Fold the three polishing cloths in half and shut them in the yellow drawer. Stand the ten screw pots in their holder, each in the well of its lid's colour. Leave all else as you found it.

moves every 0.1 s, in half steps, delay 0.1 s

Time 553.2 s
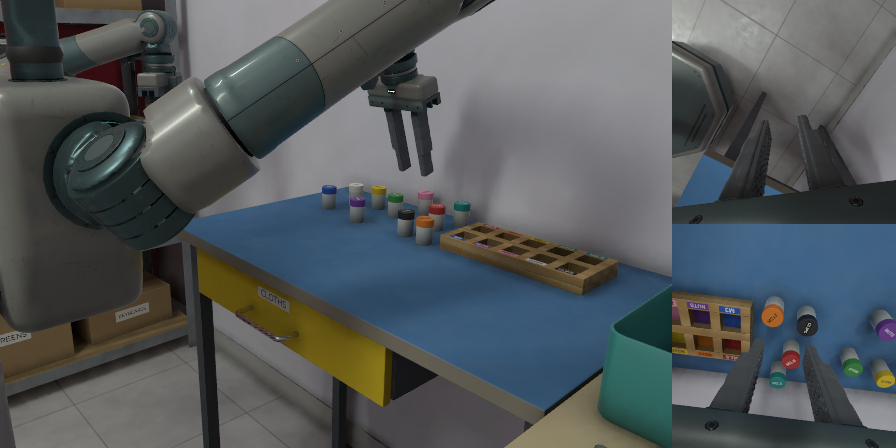C518 R539560518524595520436500576044e535481422 L405566587500600500517500599030e325525590

hold
hold
hold
hold
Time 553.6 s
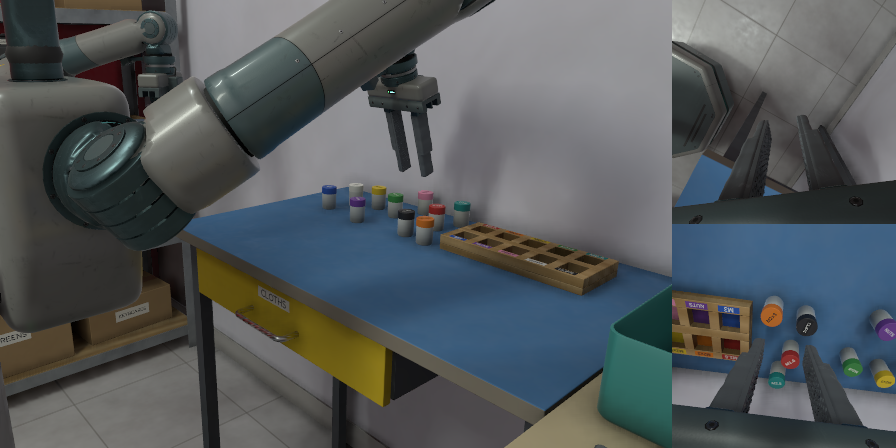C518 R539561519524595519435500576044e535481423 L406566588500600500517500599030e325525590

R512508513
R525518532
R546534557500498500500
R558544573e507548572
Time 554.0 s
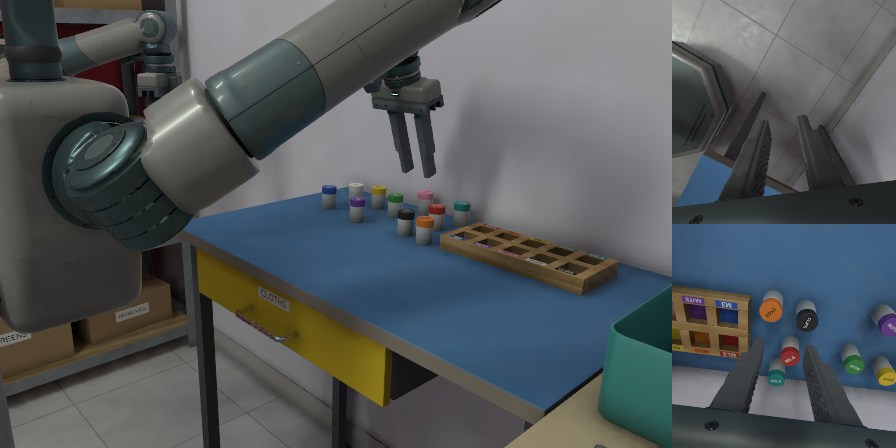C518 R542563522524595519435500576044e536482425 L405566588500600500517500599030e325525590

R564556579e506554579
R560562575501498498500e505558578 L500498497
R544562553e506554558
R527560531e506544539
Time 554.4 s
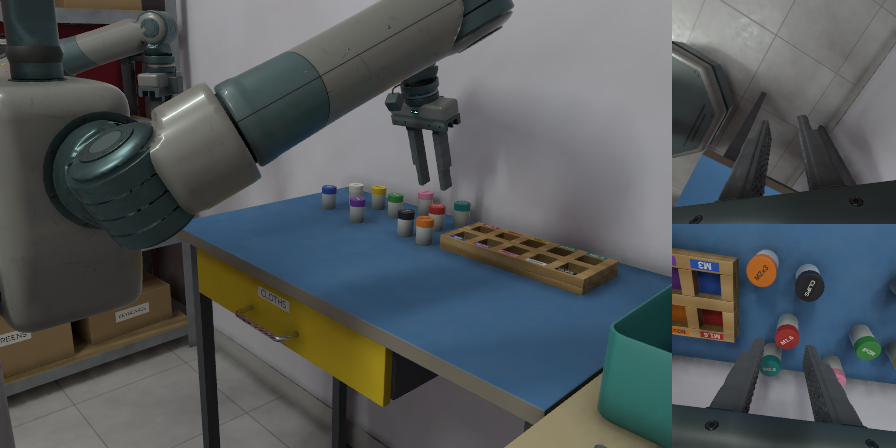C518 R552573536523595519435501576044e537491437 L406566588500600500517500599030e325525590

R512558513
R503556503
R498550499
R500538497
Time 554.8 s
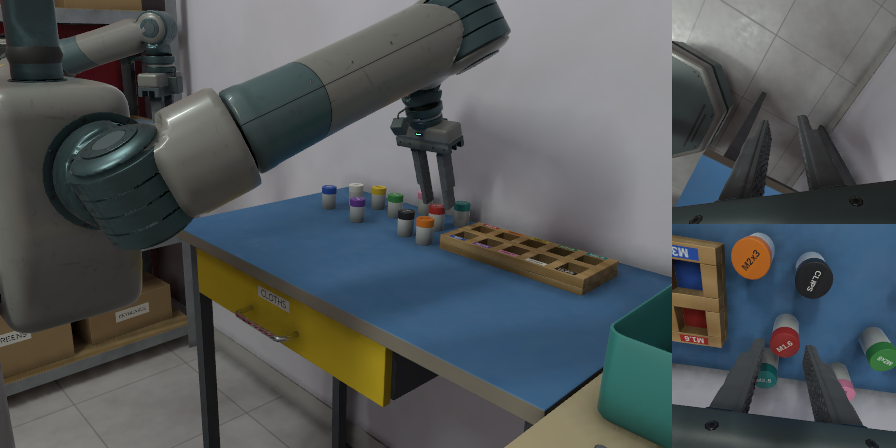C518 R555583539524595520434501575044e538498442 L406566588500600500517500599030e325525590

R500522497
hold
hold
hold
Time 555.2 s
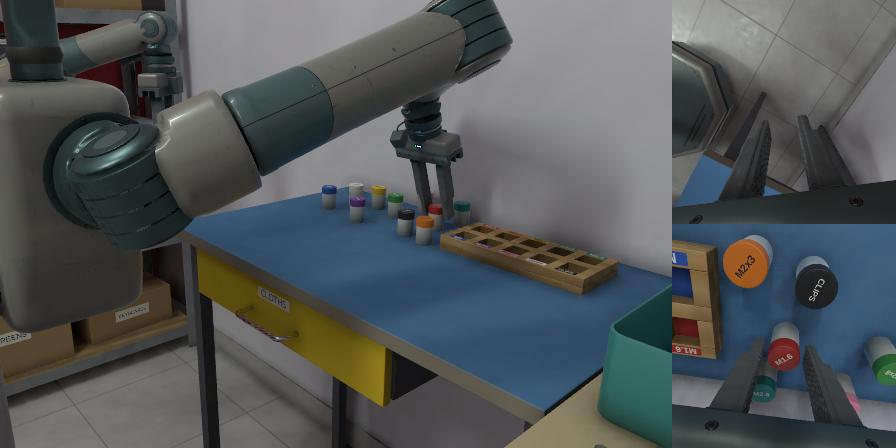C518 R555587539524595520434501575044e539500443 L406566588500600500517500599030e325525590

R500498497500500500496
hold
R500498497500500500496
hold
R498498499500500500496
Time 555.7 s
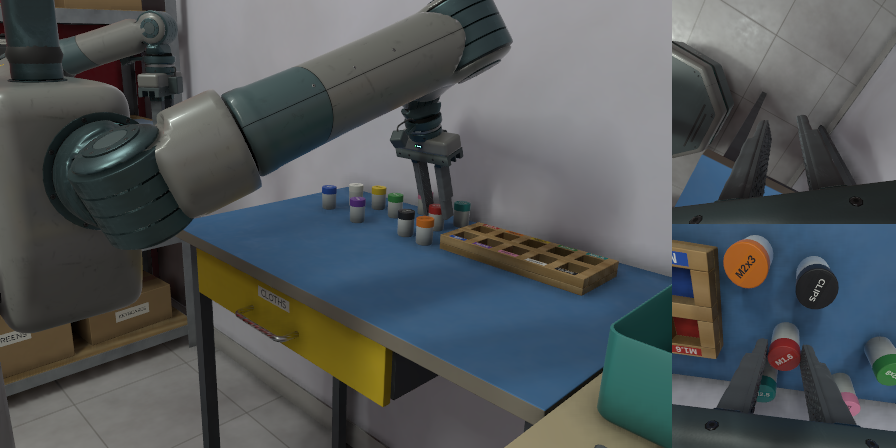C518 R555587539524595520434501575037e539500443 L406566588500600500517500599030e325525590

hold
R500498497500500500496
R500498497
R500498497502500501496
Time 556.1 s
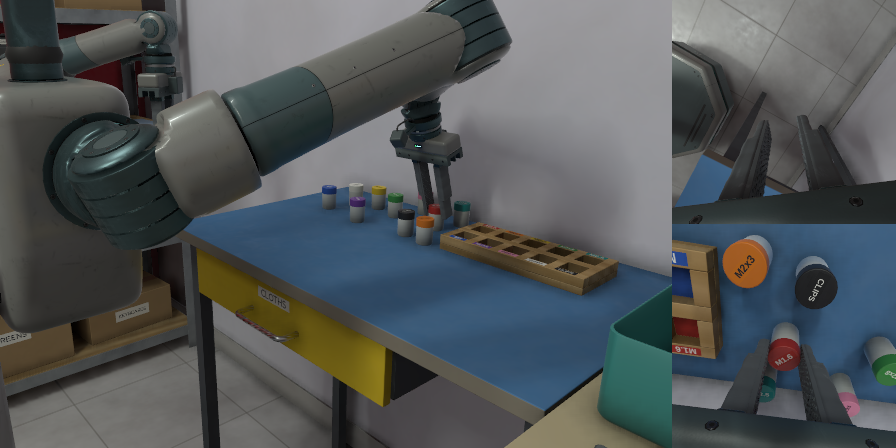C518 R555587539524595520434501575032e539500443 L406566588500600500517500599030e325525590

hold
hold
R500486497
R500472497
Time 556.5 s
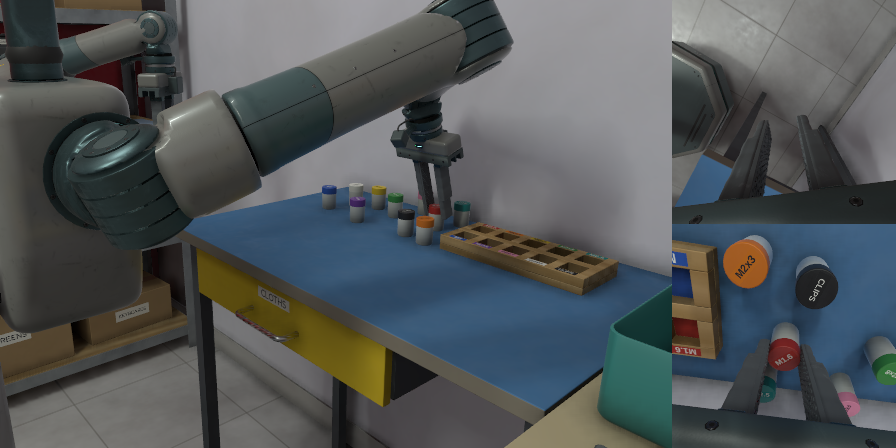C518 R555587539523595520434500575032e539501443 L406566588500600500517500599030e325525590

R500450497e490476499
R501438496
R511436483
R527442468
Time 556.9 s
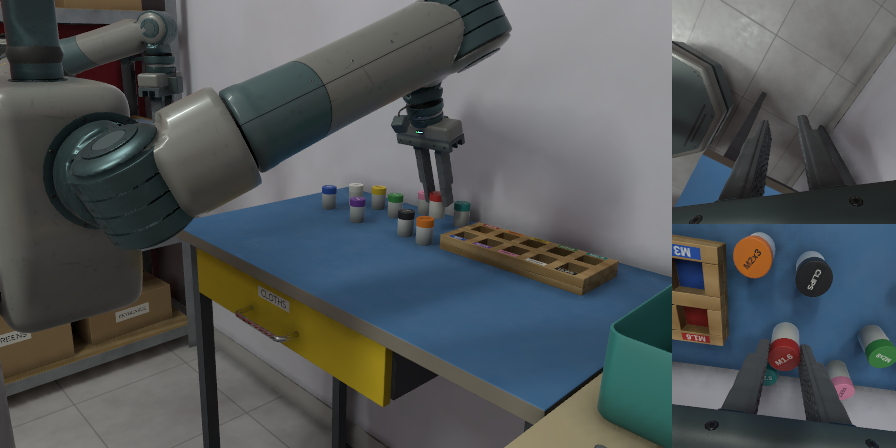C518 R555579539523595520434500575032e538497442 L406566588500600500517500599030e325525590

R547462445
R561480428
R566492420e524504431
R566500420
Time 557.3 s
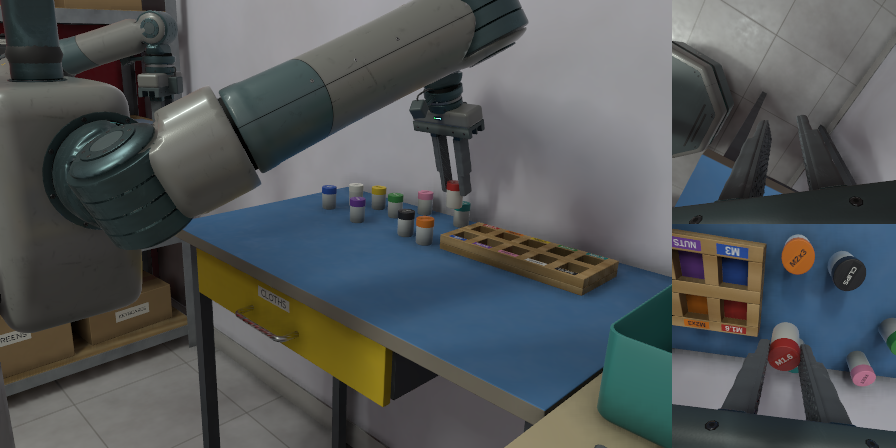C518 R563573530523595520434500575032e540495433 L406566588500600500517500599030e325525590

R556510432
R543524447498500499500
R524530468
R510528485
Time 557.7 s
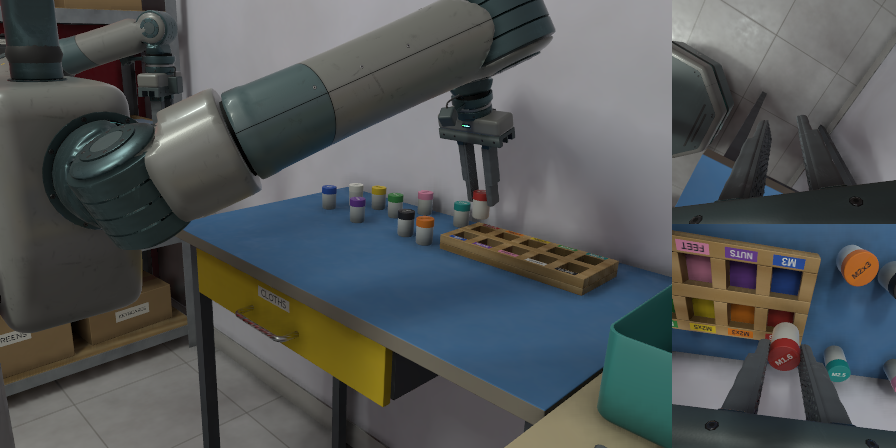C518 R572576518523595520434500575032e544497422 L406566588500600500517500599030e325525590

hold
hold
hold
R500504497
R500512497
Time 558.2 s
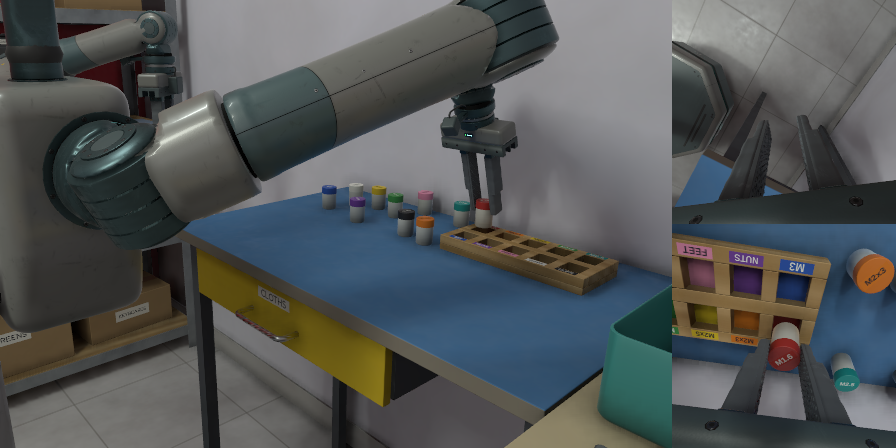C518 R573579518524595520434501575032e545499421 L406566588500600500517500599030e325525590

R498520496
R500522497
R500522497e502508507
R500522497
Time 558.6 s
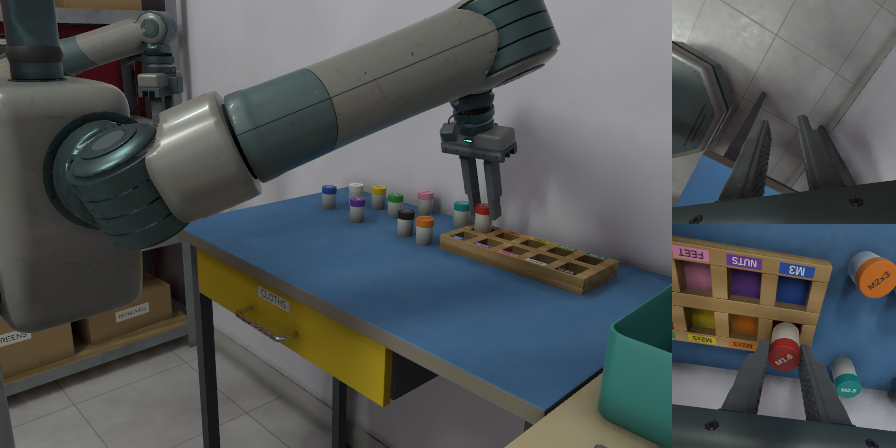C518 R573581518524595520434501575032e546500421 L406566588500600500517500599030e325525590

hold
hold
R498500499
hold
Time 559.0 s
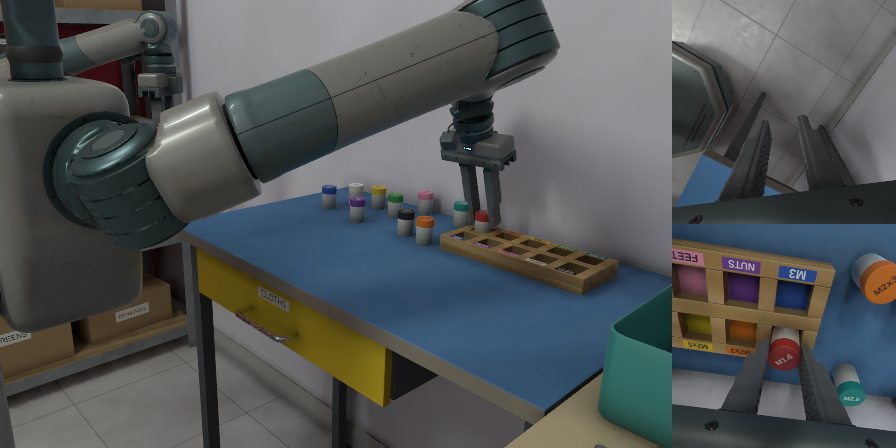C518 R573584518524595520434501575032e546501422 L406566588500600500517500599030e325525590

hold
R500500497500500500510
R500500497500500500508
hold
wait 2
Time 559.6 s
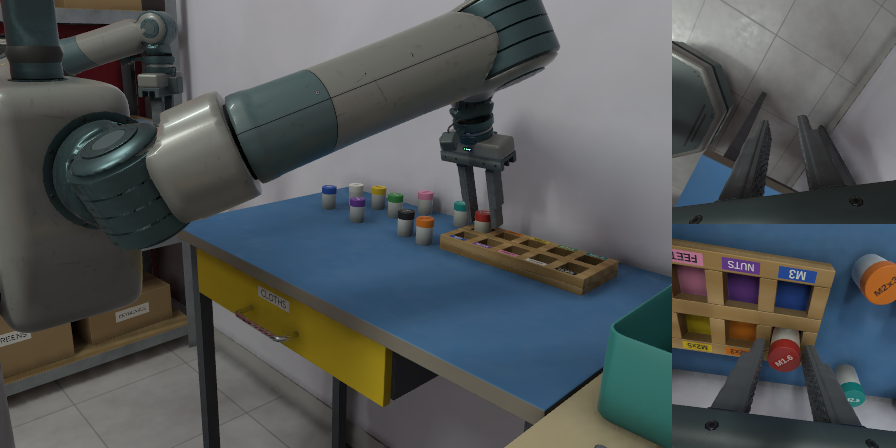C518 R573585518524595520434501575042e546501422 L406566588500600500517500599030e325525590

hold
hold
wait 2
R500486497
R498474499
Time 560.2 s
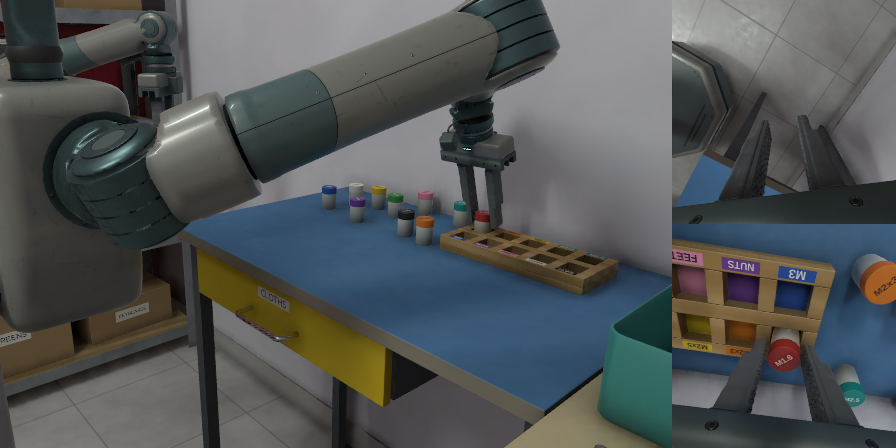C518 R573585518524595520434501575040e546501422 L406566588500600500517500599030e325525590

R498456499
R493446496
R471442497
R446450496500500500503e483462496
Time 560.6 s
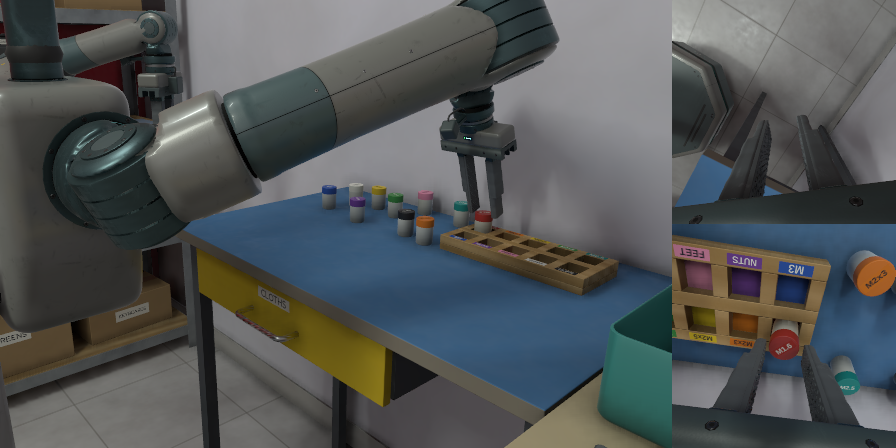C518 R573579518524595520434501575040e545499421 L406566588500600500517500599030e325525590

R415468495
R396486496500500500504
R390506496
R398520497
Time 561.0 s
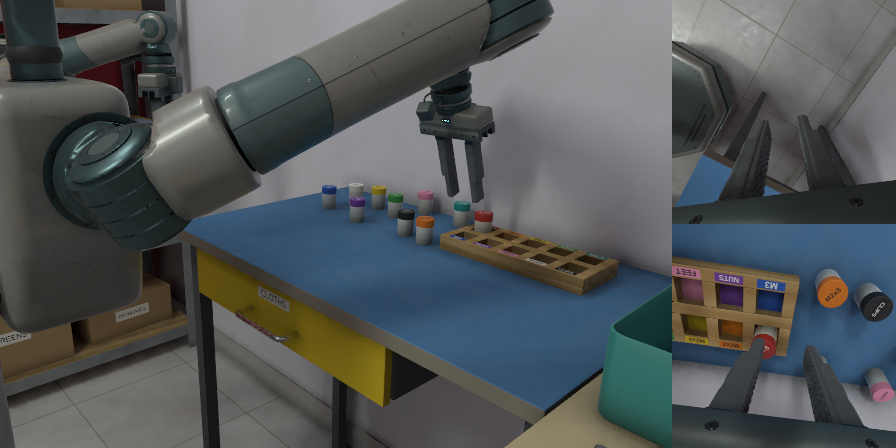C518 R558572517524595520434501575044e542491420 L405566588500600500517500599030e325525590

R426536497e493494518
R457544498
R483552496
R494554498
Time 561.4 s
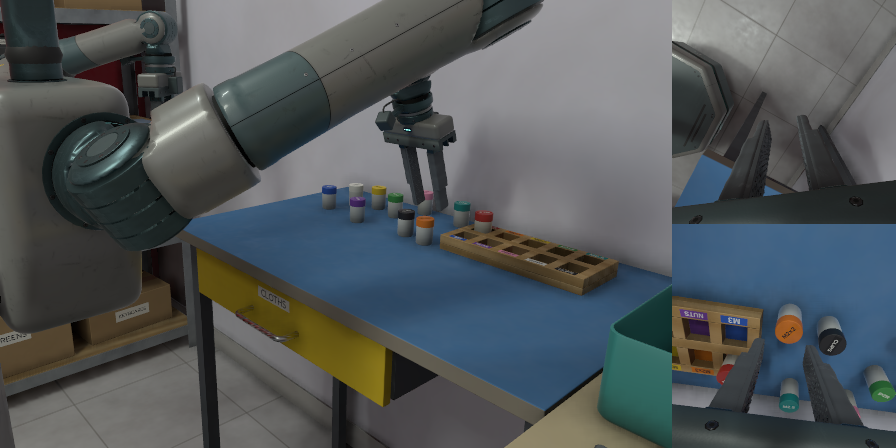C518 R546577517524595520434501575044e541490422 L405566588500600500517500599030e325525590

R498548496502500501500
R498536499
R500520497
hold
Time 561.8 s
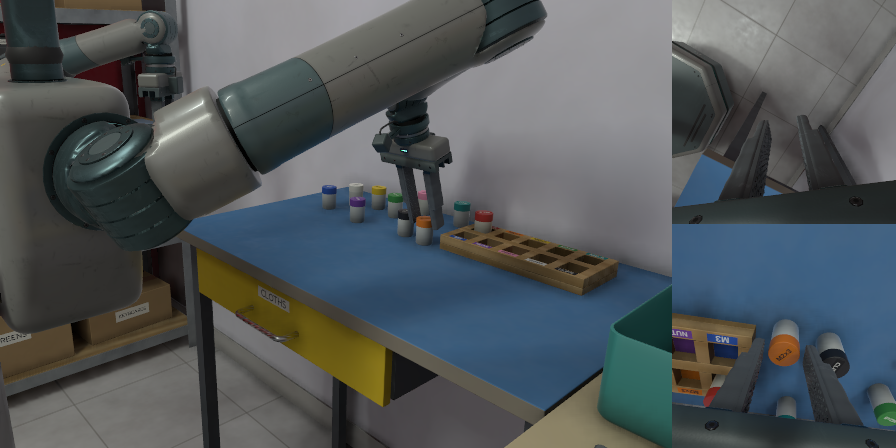C518 R545586517524595520434500575044e542494424 L406566588500600500517500599030e325525590

hold
hold
R500498497500500500496
hold
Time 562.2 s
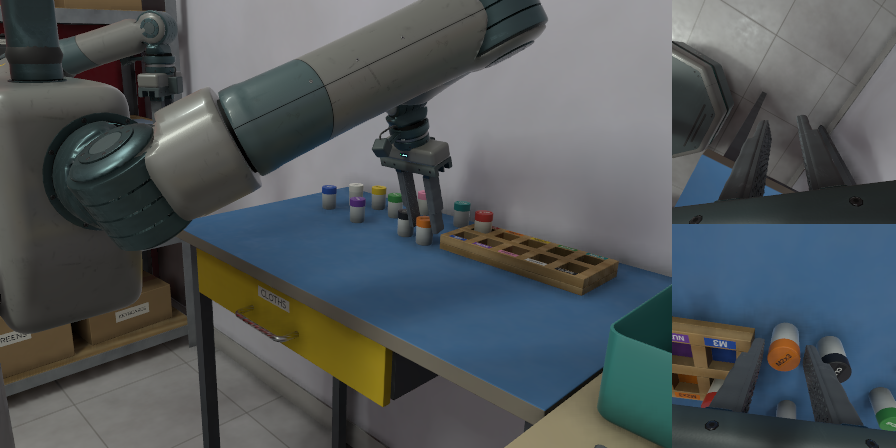C518 R545587517524595520434500575043e543495424 L406566588500600500517500599030e325525590

R500498497500500500496
hold
R500498497500500500496
hold
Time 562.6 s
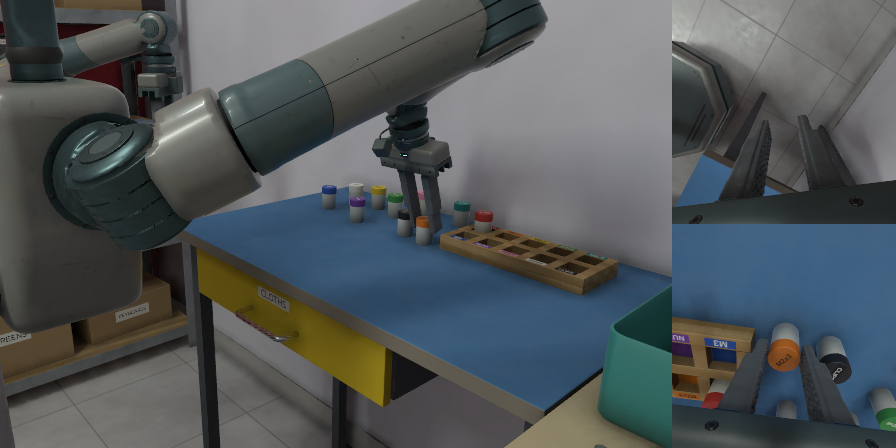C518 R545587517524595520434500575033e543495424 L406566588500600500517500599030e325525590

R500498497500500500496
hold
R498498499500500500496
hold
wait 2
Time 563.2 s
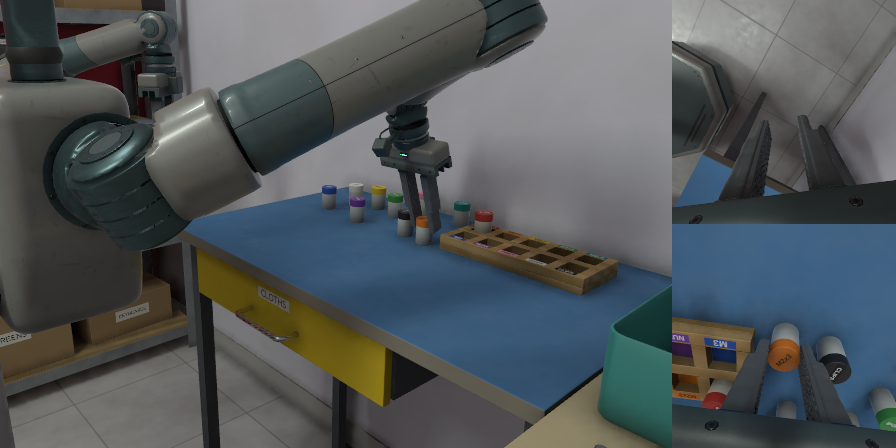C518 R545587517524595520434501575032e543495424 L406566588500600500517500599030e325525590

R500484497
R500466497e493482496
R501442498
R500426497
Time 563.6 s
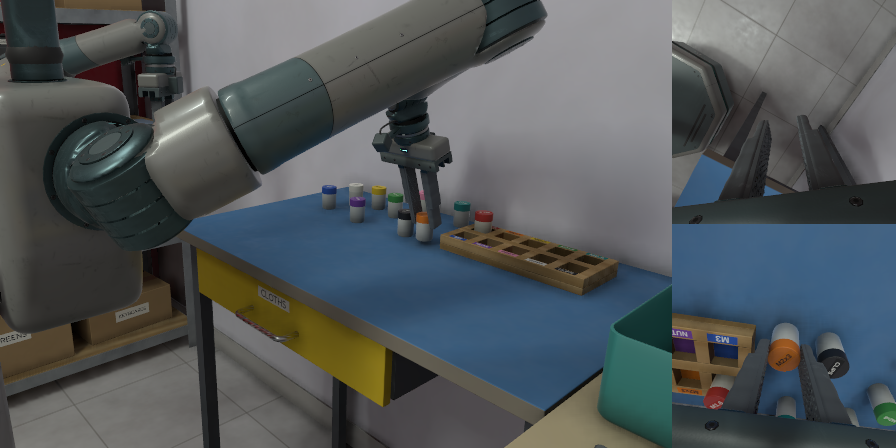C518 R545583517524595520434500575032e542492423 L406566588500600500517500599030e325525590

R501418498
R508418494
R539432488e495482478
R571450479e505498470
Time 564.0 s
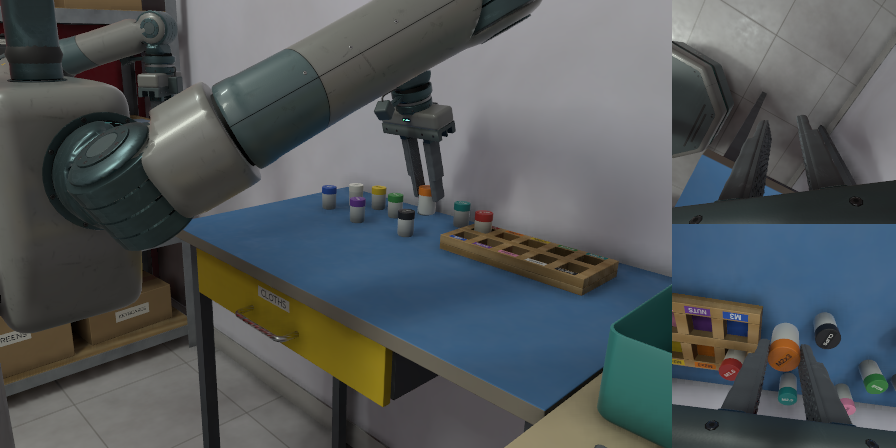C518 R547569517524595520434501575032e540487420 L405566588500600500517500599030e325525590

R601474471e514516465
R616490465e520530467
R622498465e522534471
R618500466e520534480
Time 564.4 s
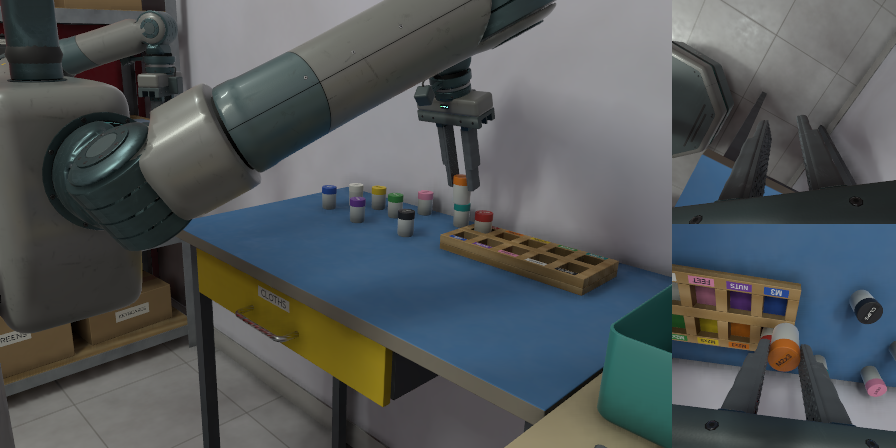C518 R566566512523595520434500575032e543491414 L406566588500600500517500599030e325525590

R600514472e519536487
R575532477e516536493
R544548485e514532499
R521554491
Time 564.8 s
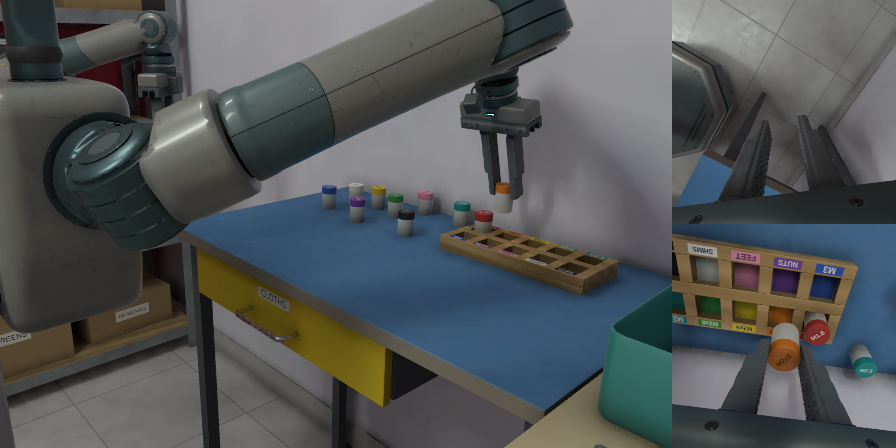C518 R580570508523595520434500575032e545495412 L406566588500600500517500599030e325525590

R505548497
R498538499
R498520499
hold
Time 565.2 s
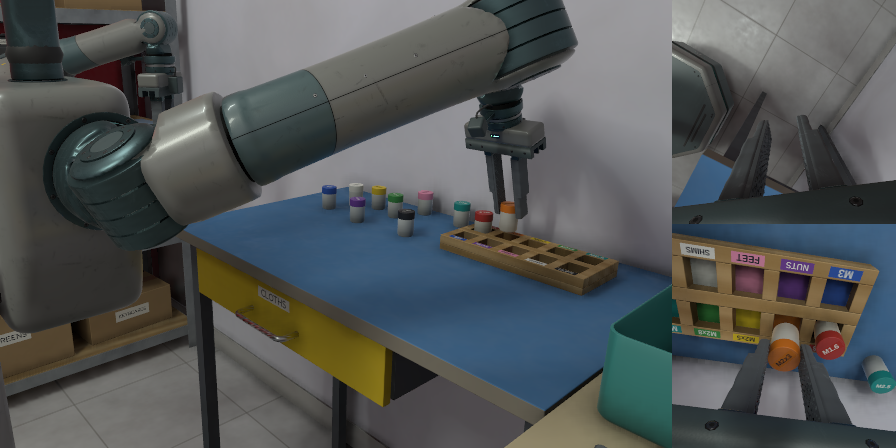C518 R582578508524595520434501575032e547500412 L406566588500600500517500599030e325525590

hold
hold
R498506499
R498512499
R498518499
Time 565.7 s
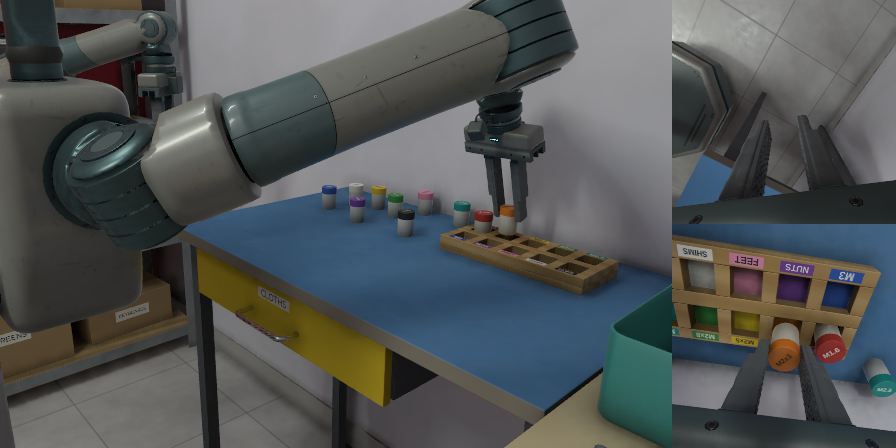C518 R581579508524595520434501575032e547500412 L406566588500600500517500599030e325525590

R498520499
R500522497
R500522497
R500514497
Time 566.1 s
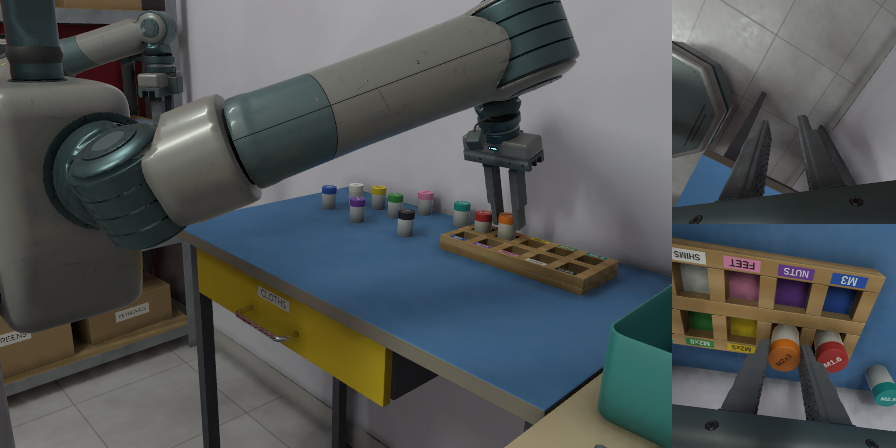C518 R581583508524595520434501575032e548502412 L406566588500600500517500599030e325525590

hold
hold
R498500499500500500510
R500500497500500500507
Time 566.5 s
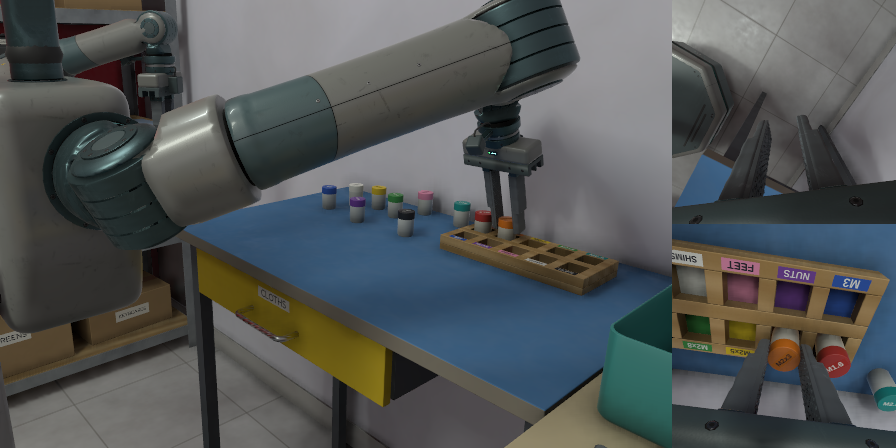C518 R581584508524595520434501575032e548503412 L406566588500600500517500599030e325525590

hold
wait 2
R498496499
hold
hold
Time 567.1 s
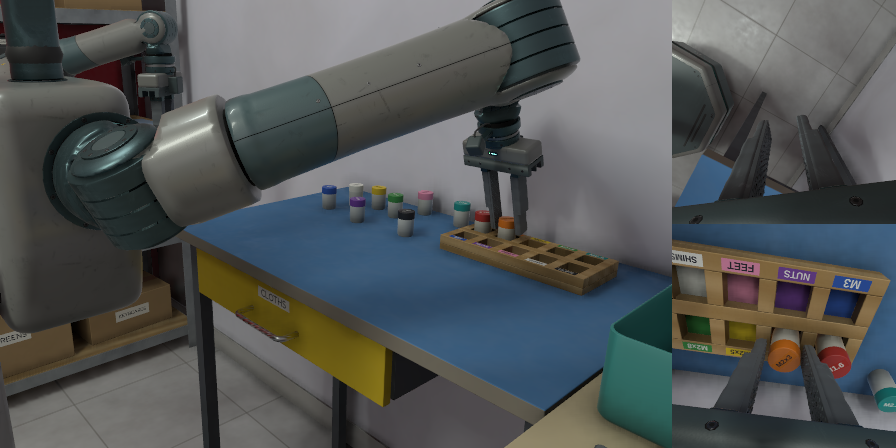C518 R581585508524595520434501575039e548503412 L406566588500600500517500599030e325525590

hold
R500486497
R500474497e495486503
R498454499
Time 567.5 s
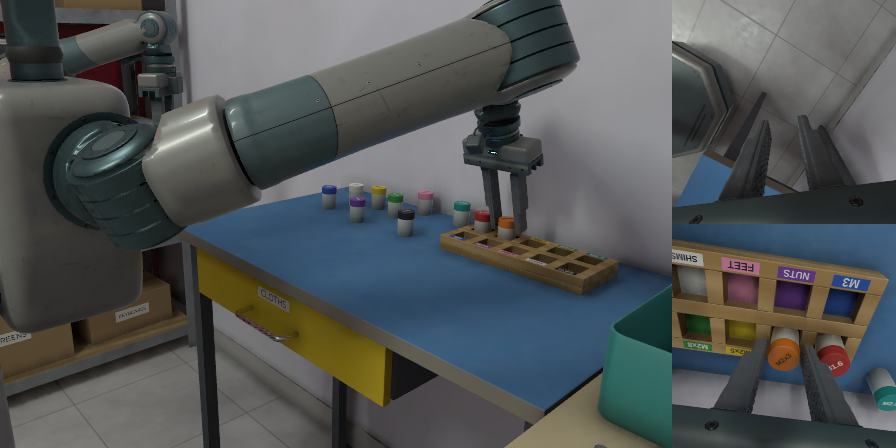C518 R582583508524595520434501575039e548502412 L406566588500600500517500599030e325525590

R493442505
R478442526
R459452552
R439472574e479478574
